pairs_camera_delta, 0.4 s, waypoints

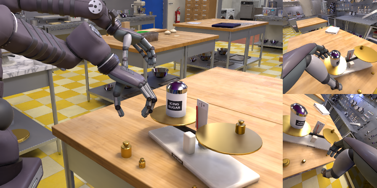R -24 52 831, 6 94 34, 100 -8 3, 50, tips 15 8 140, 21 74 141, 4 73 141, -12 74 136, -27 77 121. L -6 -115 1038, 27 96 -10, -85 19 -48, 102, tips 15 17 139, 21 -101 140, 4 -100 141, -13 -101 136, -28 -104 121. Camera 575, -1 -94 -34

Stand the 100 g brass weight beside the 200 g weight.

R: position x=+11 y=+80 z=+72 rotation rx=+0.3 ry=-0.3 rz=-0.8 grip=-12 thumb thumb_x=+0 thumb_y=+3 thumb_z=+0 index index_x=+0 index_y=-1 index_z=+0 middle middle_x=+0 middle_y=+0 middle_z=+0 ring ring_x=+0 ring_y=-1 ring_z=+0 little little_x=+0 little_y=-1 little_z=+0 | L: position x=-30 y=-1 z=-15 rotation rx=+0.0 ry=-0.3 rz=+0.2 grip=+1 index index_x=+0 index_y=+0 index_z=+1 ring ring_x=+0 ring_y=-1 ring_z=+0 little little_x=+0 little_y=+0 little_z=+0
